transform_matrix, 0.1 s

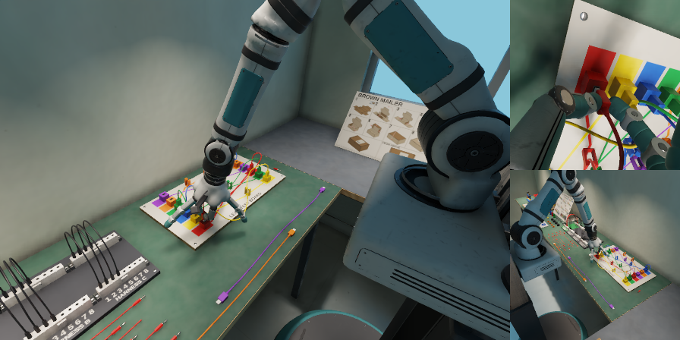R 562 91 826, 23 2 -97, 74 -65 16, 77, tips 0 -3 143, 111 -36 130, 12 15 149, -69 95 129, -110 -36 131. Base. Camera 162 532 1367, 41 -74 -54, -85 -52 7
matrix: 0.630 0.743 0.226 0.562 0.761 -0.649 0.015 0.091 0.158 0.162 -0.974 0.826; gripper: 0.077; thumb: 0.000 -0.003 0.143; index: 0.111 -0.036 0.130; middle: 0.012 0.015 0.149; ring: -0.069 0.095 0.129; little: -0.110 -0.036 0.131
base: 0.000 0.000 0.000

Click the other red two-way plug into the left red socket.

matrix: 0.630 0.743 0.226 0.562 0.760 -0.649 0.015 0.092 0.158 0.162 -0.974 0.824; gripper: 0.062; thumb: 0.000 0.000 0.141; middle: 0.009 0.011 0.146; little: -0.111 -0.036 0.129
